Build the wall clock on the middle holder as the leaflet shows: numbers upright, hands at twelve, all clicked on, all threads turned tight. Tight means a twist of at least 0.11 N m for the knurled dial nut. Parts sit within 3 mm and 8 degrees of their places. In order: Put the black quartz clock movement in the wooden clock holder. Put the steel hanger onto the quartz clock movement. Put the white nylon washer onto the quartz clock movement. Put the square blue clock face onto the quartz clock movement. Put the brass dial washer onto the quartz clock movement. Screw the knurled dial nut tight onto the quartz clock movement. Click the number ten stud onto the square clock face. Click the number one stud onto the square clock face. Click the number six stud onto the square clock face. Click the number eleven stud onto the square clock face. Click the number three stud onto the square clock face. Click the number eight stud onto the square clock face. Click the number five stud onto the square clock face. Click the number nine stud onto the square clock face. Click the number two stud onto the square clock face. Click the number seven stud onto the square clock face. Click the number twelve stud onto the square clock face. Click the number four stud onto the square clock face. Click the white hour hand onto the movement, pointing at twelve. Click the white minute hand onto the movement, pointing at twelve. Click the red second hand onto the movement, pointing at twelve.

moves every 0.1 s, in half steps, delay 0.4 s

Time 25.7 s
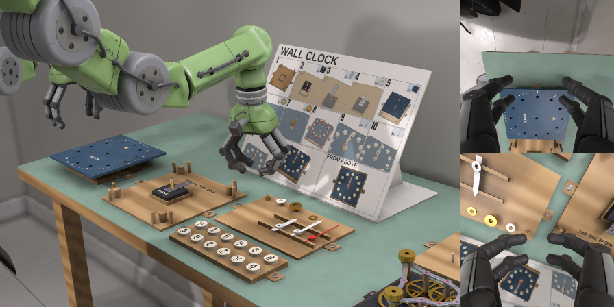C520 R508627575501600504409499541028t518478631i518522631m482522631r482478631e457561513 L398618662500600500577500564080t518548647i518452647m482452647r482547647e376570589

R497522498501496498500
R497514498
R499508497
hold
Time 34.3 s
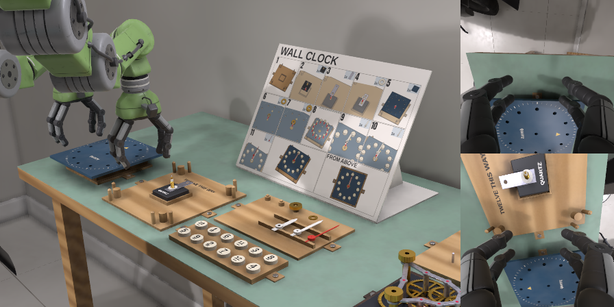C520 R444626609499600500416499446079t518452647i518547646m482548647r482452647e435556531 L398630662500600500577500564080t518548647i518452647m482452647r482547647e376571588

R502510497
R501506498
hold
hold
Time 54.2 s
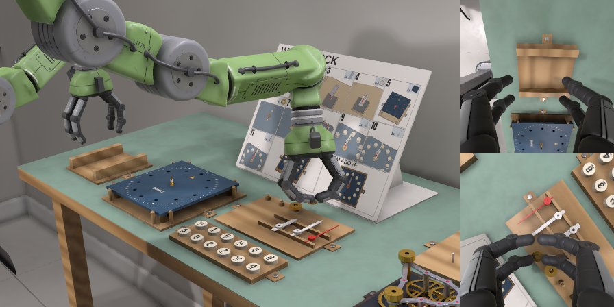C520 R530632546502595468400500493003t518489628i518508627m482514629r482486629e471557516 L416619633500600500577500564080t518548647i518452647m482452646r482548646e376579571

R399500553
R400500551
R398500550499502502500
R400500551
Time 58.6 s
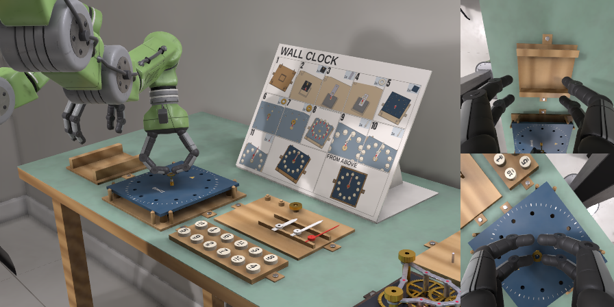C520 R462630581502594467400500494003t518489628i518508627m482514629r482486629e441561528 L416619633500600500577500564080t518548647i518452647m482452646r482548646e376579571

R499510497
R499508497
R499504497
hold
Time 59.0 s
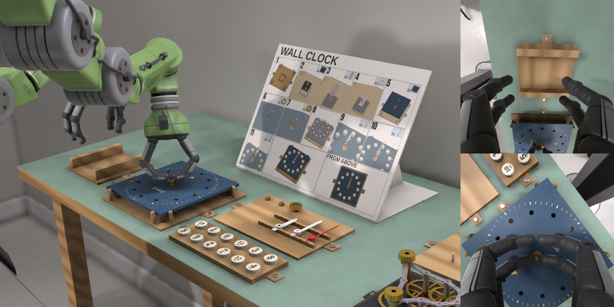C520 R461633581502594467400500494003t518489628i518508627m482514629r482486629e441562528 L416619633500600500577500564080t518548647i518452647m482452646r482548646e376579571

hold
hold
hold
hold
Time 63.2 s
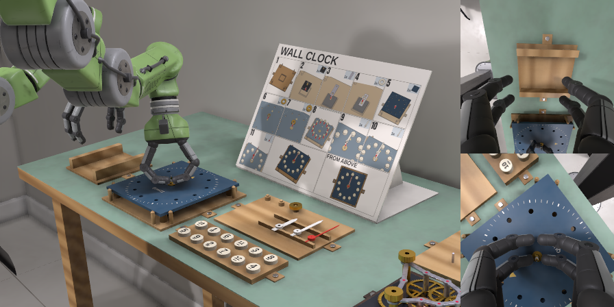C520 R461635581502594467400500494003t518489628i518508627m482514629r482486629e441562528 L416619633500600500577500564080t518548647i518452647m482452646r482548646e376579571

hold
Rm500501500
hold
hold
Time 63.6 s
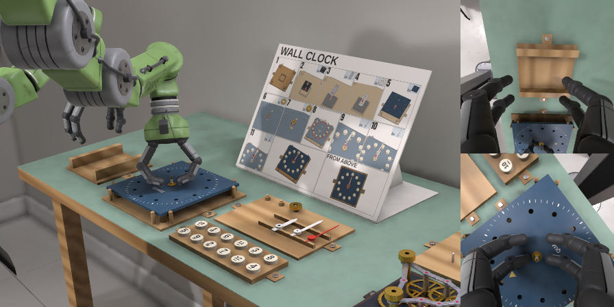C520 R461635581502594467400500494027t518478631i518521631m482521630r482479630e441562528 L416619633500600500577500564080t518548647i518452647m482452646r482548646e376579571

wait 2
R499490497
R499470497503502499500
R516456493507508499500
R552460481509516500500
R587474469512522500500
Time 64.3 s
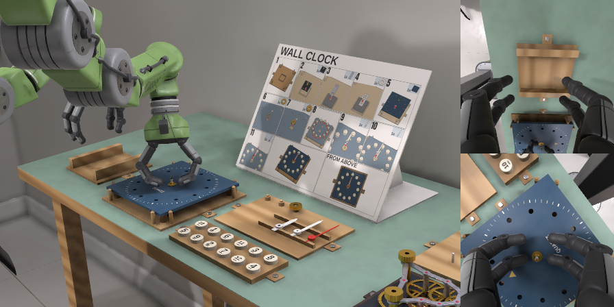C520 R461634581502594467400500494031t518476631i518523631m482523631r482477630e441562528 L416619633500600500577500564080t518548647i518452647m482452646r482548646e376579571

R606488464513524501500
R613496463514524499500
R613500463513524498500
R610498464512524495500
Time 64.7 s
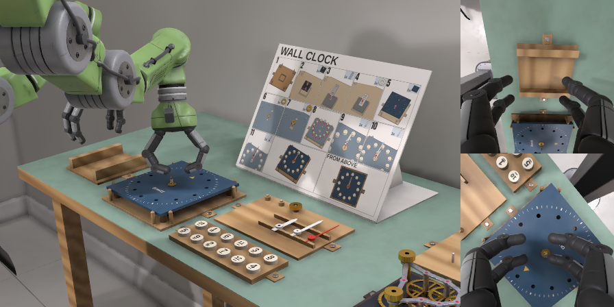C520 R468627579500596472400500501031t518476631i518523631m482523631r482477630e443562525 L416619633500600500577500564080t518548647i518452647m482452646r482548646e376579571

R610498464512522495500
R610498464513522494500
R611500462513522494500
R606506464513522494500
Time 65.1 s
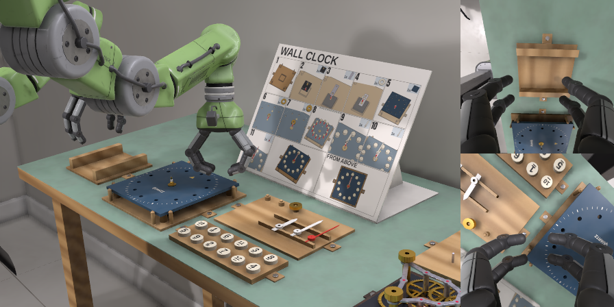C520 R491627573496598481402499519031t518476631i518523631m482523631r482477630e451563519 L416619633500600500577500564080t518548647i518452647m482452646r482548646e376579571

R594520468513524494500
R569534475513524494500
R534542485510518494500
R507540495507510495500
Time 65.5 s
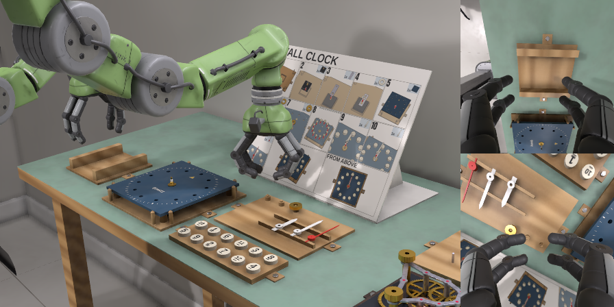C520 R514627566497600491406500534031t518476631i518523631m482523631r482477630e461563516 L416619633500600500577500564080t518548647i518452647m482452646r482548646e376579571

R496530500504506498500
R496518500
R498510499
R498506499501500498500
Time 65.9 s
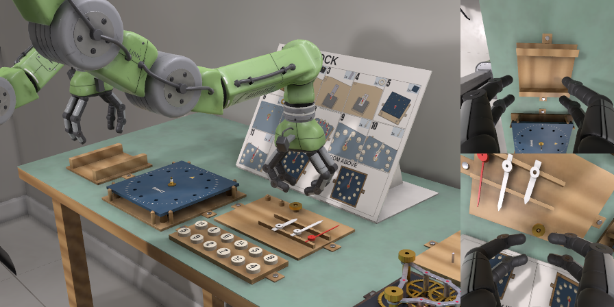C520 R526635562499600499412499548031t518476631i518523631m482523631r482477630e468563513 L416619633500600500577500564080t518548647i518452647m482452646r482548646e376579571

hold
hold
hold
hold
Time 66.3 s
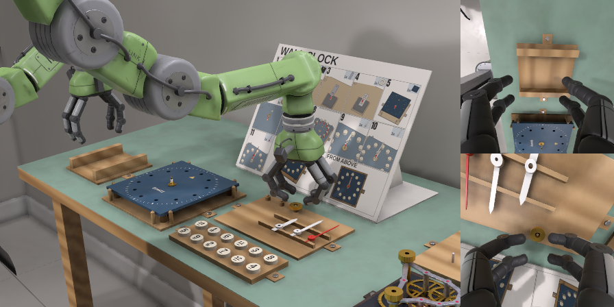C520 R526638562499600500413500549031t518476631i518523631m482523631r482477630e468563513 L416619633500600500577500564080t518548647i518452647m482452646r482548646e376579571

hold
R497498498
hold
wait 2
R498508499
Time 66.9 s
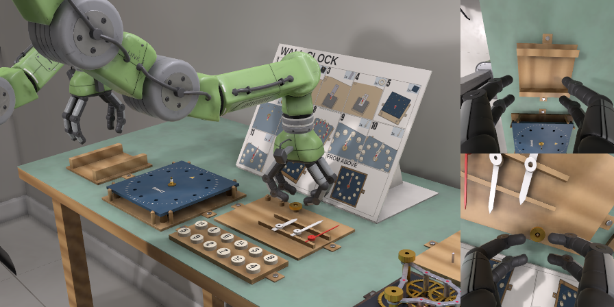C520 R526638562500600500413500549031t518476631i518523631m482523631r482477630e467563513 L416619633500600500577500564080t518548647i518452647m482452646r482548646e376579571

R498516499
R498516499
R500510500
hold
R498500499
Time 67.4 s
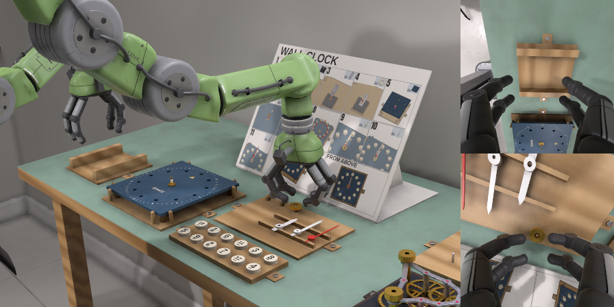C520 R526640562500600500413500549031t518476631i518523631m482523631r482477630e467564513 L416619633500600500577500564080t518548647i518452647m482452646r482548646e376579571

hold
hold
Rt500506500i500494500m500494500r500505500
Ri500490500m500490500r500510500
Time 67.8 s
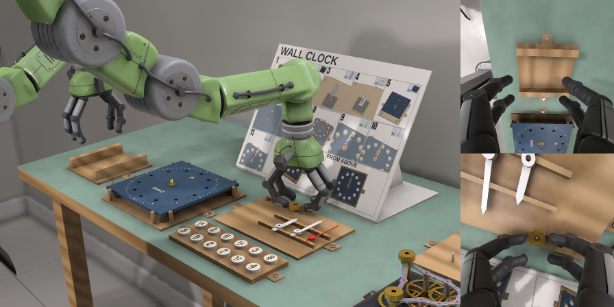C520 R526642563500600500413500549031t518476631i518523631m482523631r482477630e468563513 L416619633500600500577500564080t518548647i518452647m482452646r482548646e376579571

Ri500495500m500495500r500507500
Rt500503500i500495500m500495500r500505500
Rt500499499i500498499m500499499r500501499
Rt500501497i500493496m500495497r500504497
Rt500504496i500490494m500492495r500508495
Rt500506497i500490495m500491496r500508496
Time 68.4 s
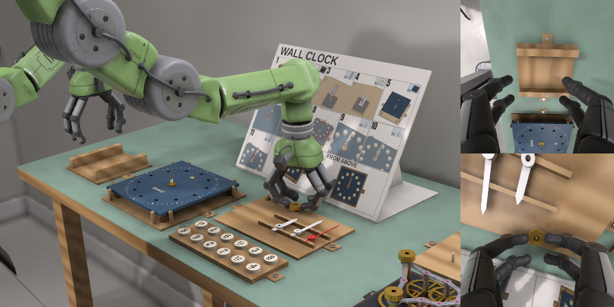C520 R526642563500600500413500549020t518481631i518518631m482516631r482484631e468563513 L416619633500600500577500564080t518548647i518452647m482452646r482548646e376579571

Rt500508497i500490496m500492497r500507497
Ri500490497r500505499
Rt500508497i500489496
hold
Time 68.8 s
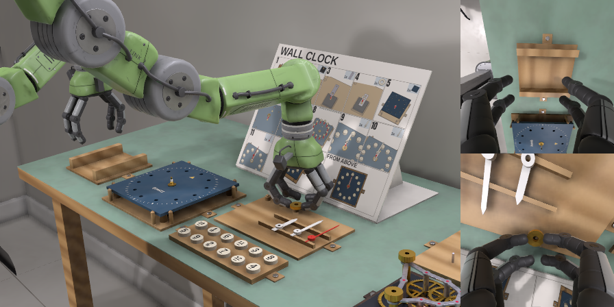C520 R526642563500600500413500549018t518481630i518515629m482511627r482489627e468563513 L416619633500600500577500564080t518548647i518452647m482452646r482548646e376579571

hold
hold
R499492497
R499482497
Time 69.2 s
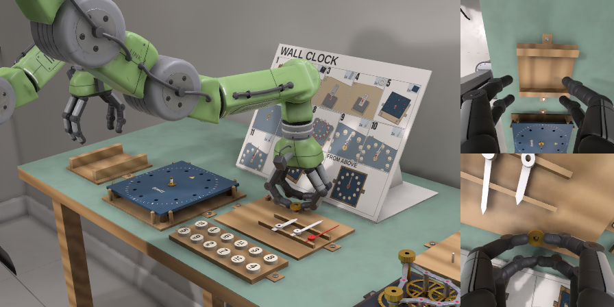C520 R526642563500600500413500549018t518482630i518516630m482506626r482493626e468563513 L416619633500600500577500564080t518548647i518452647m482452646r482548646e376579571

R498466499500484500500
R497454498500456500500
R491450500500428500500
R479458504498410499500
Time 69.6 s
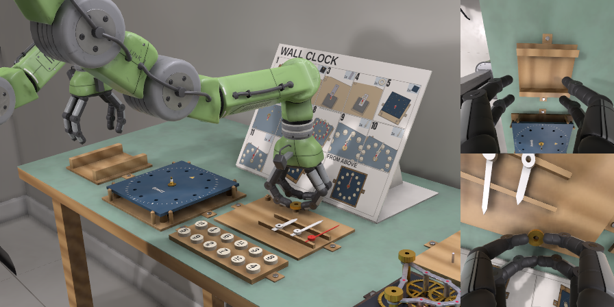C520 R526641563500600500413500549018t518482630i518515630m482507626r482493626e468564513 L416619633500600500577500564080t518548647i518452647m482452646r482548646e376579571

R459470511498400499500
R437482517499398502500
R424490521499398502500
R421494522500396500500
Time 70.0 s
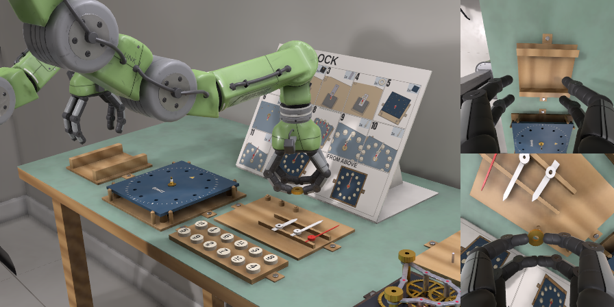C520 R525632563500600500401500516018t518482630i518515630m482507626r482494626e466563512 L416619633500600500577500564080t518548647i518452647m482452646r482548646e376579571

R424498521500396500500
R424500521499396502500e464498495 Le502502501
R425500522499398502500
R426500520500398500500
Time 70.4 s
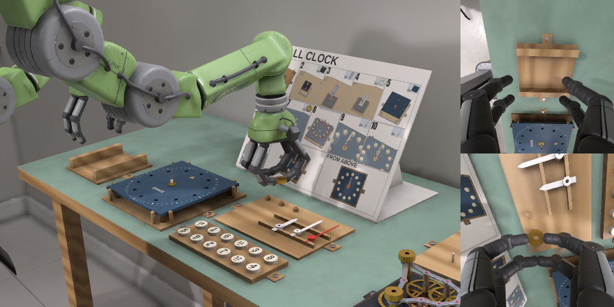C520 R512629567500600500415500447018t518482630i518515630m482507626r482494626e459565511 L416619633500600500577500564080t518548647i518452647m482452646r482548646e376579571

R426500520502396501500
R426498520501396503500
R426498520499398502500
R426500520500398500500
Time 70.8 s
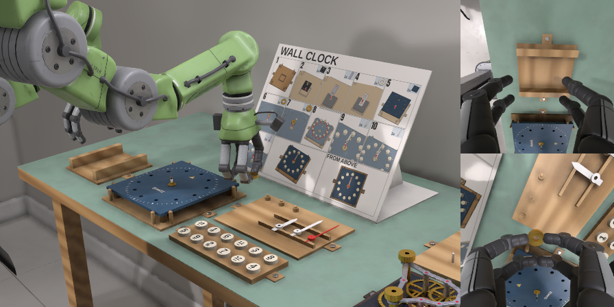C520 R497629571500600500473500404018t518482630i518515630m482507626r482494626e451566510 L416619633500600500577500564080t518548647i518452647m482452646r482548646e376580571

R426500520502398501500
R426498520502398501500
R432498519500404500500
R438500515499414502500
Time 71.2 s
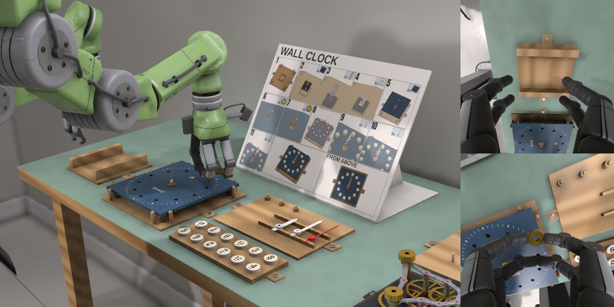C520 R482629576500600500544499410018t518482630i518515630m482507626r482494626e445566508 L416619633500600500577500564080t518548647i518452647m482452646r482548646e376580571

R452500512499434502500
R468500507502454501500
R482504503502470501500
R493506501502484501500
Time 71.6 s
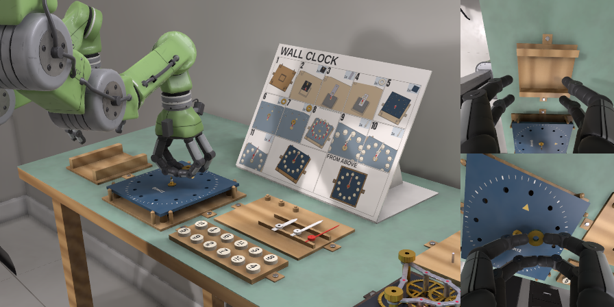C520 R467629580501600500592499461018t518482630i518515630m482507626r482494626e440565508 L416619633500600500577500564080t518548647i518452647m482452646r482548646e376580571

R498506499500492500500
R499506497
R499504497
hold
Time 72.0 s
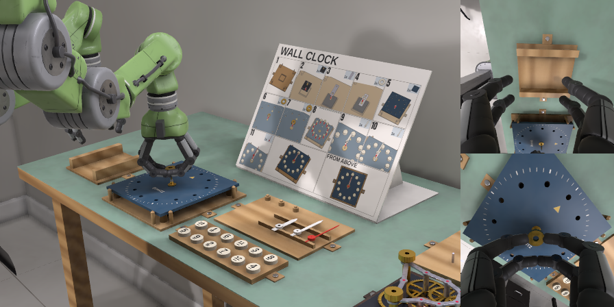C520 R461630582500600500600500491018t518482630i518515630m482507626r482494626e438565508 L416619633500600500577500564080t518548647i518452647m482452646r482548646e376580571

hold
hold
hold
R502500497
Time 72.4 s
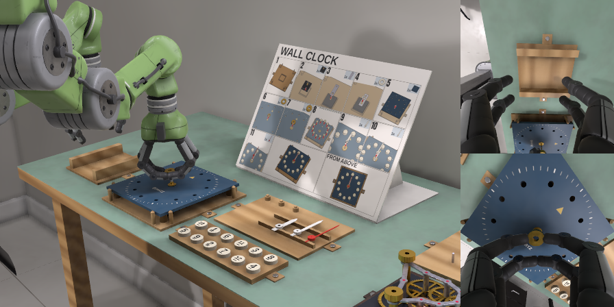C520 R461631582500600500600500493018t518482630i518515630m482507626r482494626e438565508 L416619633500600500577500564080t518548647i518452647m482452646r482548646e376580571

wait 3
R500504496
R501510494
R501514494
R502514497
R501514498
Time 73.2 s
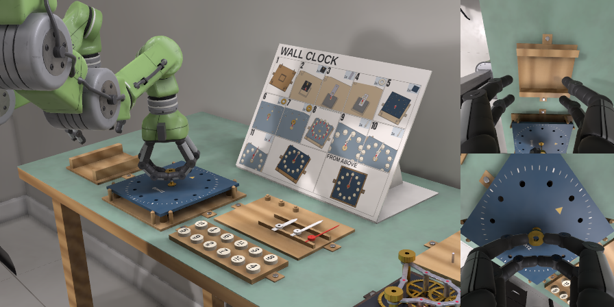C520 R461631582500600500600500493018t518482630i518515630m482507626r482494626e438565508 L416619633500600500577500564080t518548647i518452647m482452646r482548646e376580571

R499512497
R498508499
R498506499
hold
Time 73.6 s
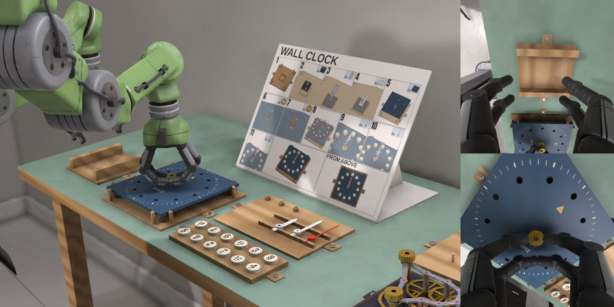C520 R462634581500600500600500493018t518482630i518515630m482507626r482494626e438566508 L416619633500600500577500564080t518548647i518452647m482452646r482548646e376580571

R499502497
hold
hold
R494500499500546500500
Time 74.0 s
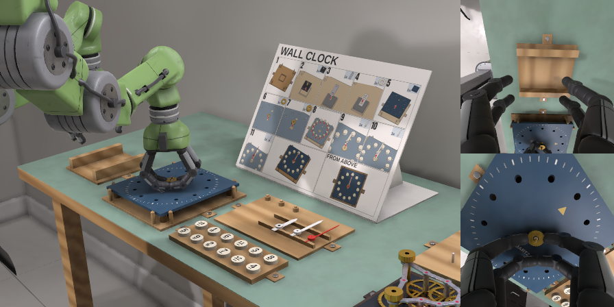C520 R462636581500600500600500493018t518482630i518515631m482507626r482494626e438566508 L416619633500600500577500564080t518548647i518452647m482452646r482548646e376580571

R487500502500592500500
R484500504500614500500
R486500508502616501500
R489500512502616501500
R492500514500616500500
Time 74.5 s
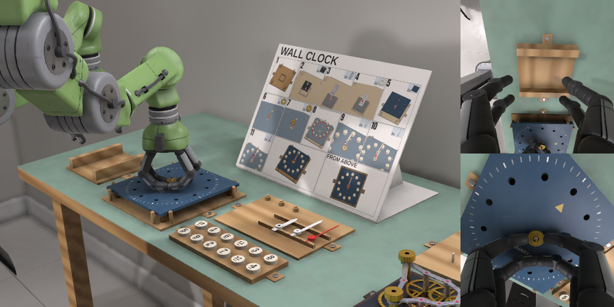C520 R461636582500600500596500473017t518482630i518515631m482507626r482494626e438567508 L416619633500600500577500564080t518548647i518452647m482452646r482548646e376580571

R497500514500616500500
R500500516500616500500
R503500515500616500500
R508500514500614500500
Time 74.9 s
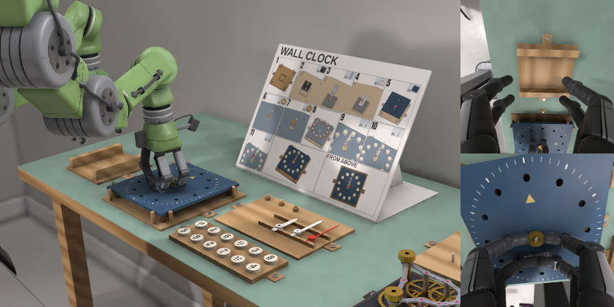C520 R458636584500600500546500411017t518482630i518515630m482507626r482494626e437568509 L416619633500600500577500564080t518548647i518452647m482452646r482548646e376580571

R511500513502616501500
R515500511502616501500
R517500507500616500500
R519500504500616500500
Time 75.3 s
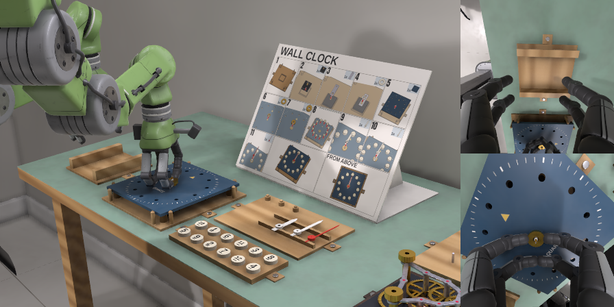C520 R457636587501600500466500406017t518482630i518515631m482507626r482494626e437569512 L416619633500600500577500564080t518548647i518452647m482452646r482548646e376580571

R521500500500616500500
R523500497502616501500
R521500491502616501500t500507497i500487493
R519500488500614500500
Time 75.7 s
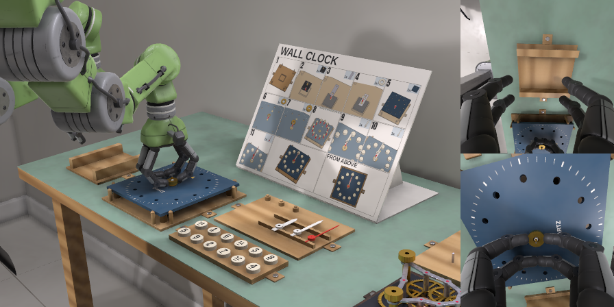C520 R460636590500600500408500460017t518482630i518516631m482507626r482494626e439569516 L416619633500600500577500564080t518548647i518452647m482452646r482548646e376580571

R518500485500616500500
R514500483500616500500
R512500479500616500500
R508500477500616500500
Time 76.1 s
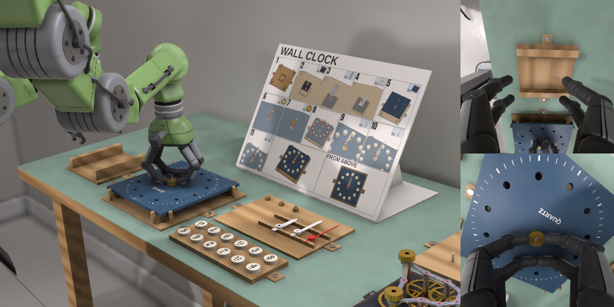C520 R464636590500600500413500549017t518482630i518516630m482507626r482494626e441570516 L416619633500600500577500564080t518548647i518452647m482452646r482548646e376580571

R504500477500616500500
R499502477500616500500
R497500477500616500500
R493500480500608500500
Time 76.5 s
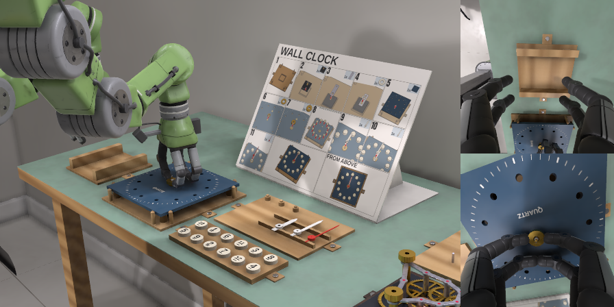C520 R466636587500600500476500597017t518482630i518516630m482507626r482494626e441571514 L416619633500600500577500564080t518548647i518452647m482452646r482548646e376580571

R495500485500570500500
hold
hold
hold
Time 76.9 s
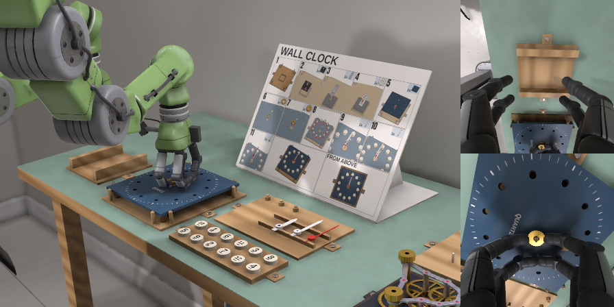C520 R466636584500600500554500584017t518482630i518516630m482507626r482494626e440573511 L416619633500600500577500564080t518548647i518452647m482452646r482548646e376580571

Rt500503499i500493498m500499500r500501500
Rt500501500i500499500m500499500r500501500
Rt500499500i500501500m500501500r500499500
Rt500498500i500501500m500502500r500498500
Rt500498500i500502500m500503500r500497500
Rt500497500i500502500m500503500r500497500
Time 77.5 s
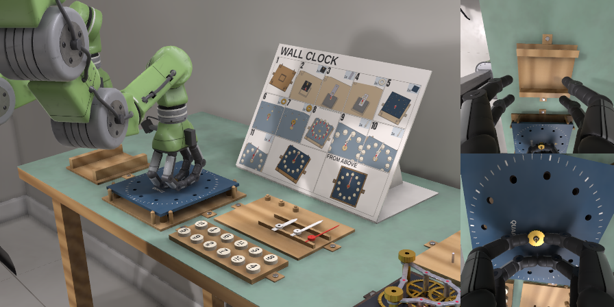C520 R465636583500600500563500577018t518482631i518516631m482507627r482493627e440574510 L416619633500600500577500564080t518548647i518452647m482452646r482548646e376580571

Rt500492500i500509500m500512502r500488502
Ri500510500m500513503r500487503
Rt500494500i500510499m500512503r500488503
hold
Rt500497500i500499500m500504501r500496501
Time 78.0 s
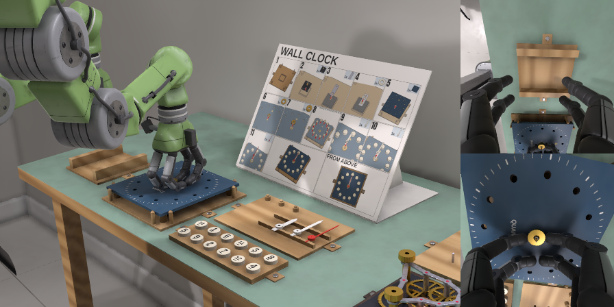C520 R465636583500600500563500578024t518479631i518519631m482510627r482490627e440574510 L416619633500600500577500564080t518548647i518452647m482452646r482548646e376580571

Rt500503500i500496500
Rt500497502i500496499m500497499r500503499
Rt500503500i500489497m500493497r500507497
Rt500503500i500498501m500501501r500499501
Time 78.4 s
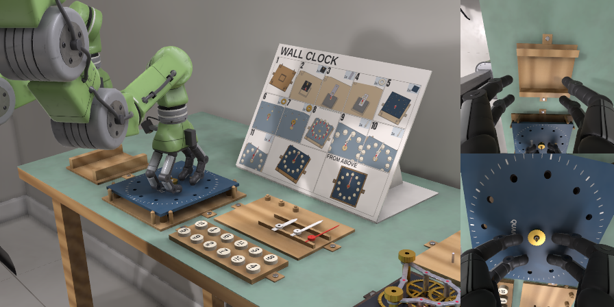C520 R465636583500600500563500578041t518472631i518529630m482522630r482478630e440574510 L416619633500600500577500564080t518548647i518452647m482452646r482548646e376580571

Rt500505499i500500501m500503501r500497501
hold
Rt500501500
R502498501500478500500
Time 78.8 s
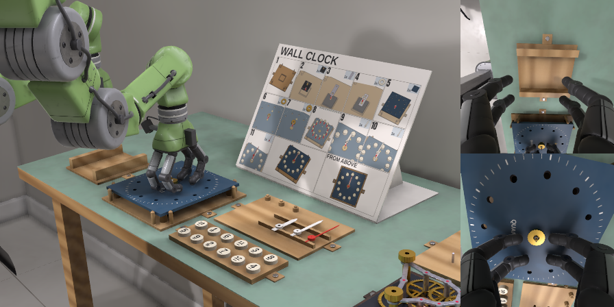C520 R465636583500600500563500578033t518472631i518522629m482520629r482480629e440574510 L416619633500600500577500564080t518548647i518452647m482452646r482548646e376580571

R505498507500436500500
R506498513500402500500
R504498514500390500500
R499498513500388500500
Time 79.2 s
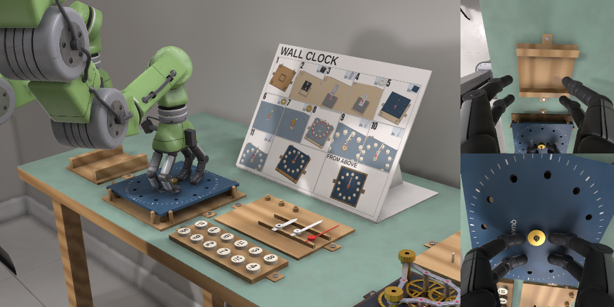C520 R465637583500600500562500578031t518477631i518524630m482524630r482476630e440574510 L416619633500600500577500564080t518548647i518452647m482452646r482548646e376580571

R497498514500388500500
R494498515500388500500
R490498513502388501500
R488500509502388501500
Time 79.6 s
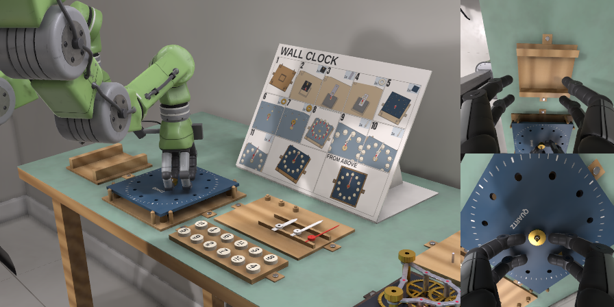C520 R466636586500600499500501600031t518476631i518524630m482524630r482476630e441572513 L416619633500600500577500564080t518548647i518452647m482452646r482548646e376580571

R484500507500388500500
R484498504500388500500
R483498502500390500500
R483498497500390500500
